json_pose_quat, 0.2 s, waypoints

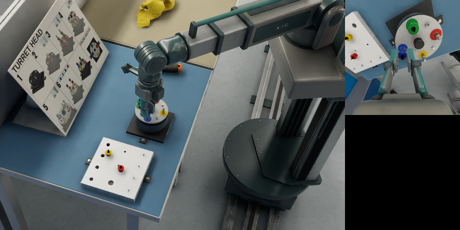R 610 250 911, 0 0 -100, -74 -68 0, 17. Camera 724 1187 2065, -13 -62 -78, -99 12 7
{"arm": {"position": [0.610, 0.250, 0.911], "rotation": [0.002, -0.915, 0.403, -0.002], "gripper": 0.017}}

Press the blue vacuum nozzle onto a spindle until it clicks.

{"arm": {"position": [0.609, 0.251, 0.896], "rotation": [0.001, -0.913, 0.407, 0.001], "gripper": 0.000}}
